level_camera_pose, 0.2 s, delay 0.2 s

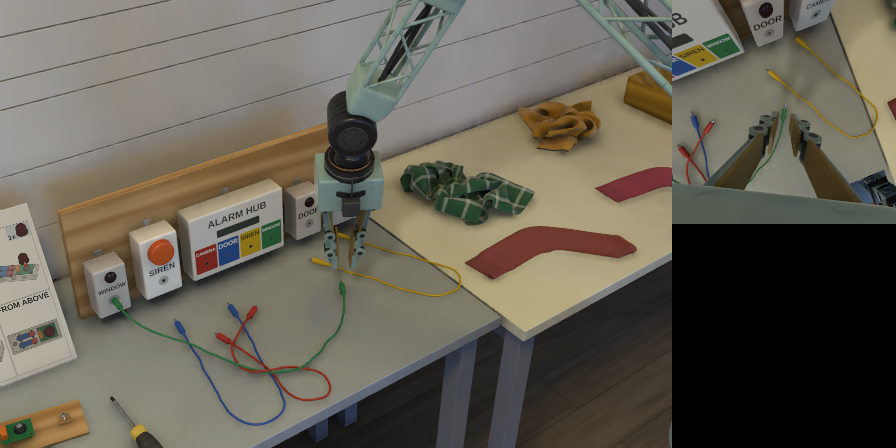R 25 1027 1404, -3 98 20, 99 0 11, 23. Camera 1127, 1 56 83, 100 -1 0
R506757601497598520599500511023

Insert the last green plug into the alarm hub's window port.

R506770601498598520600500509023
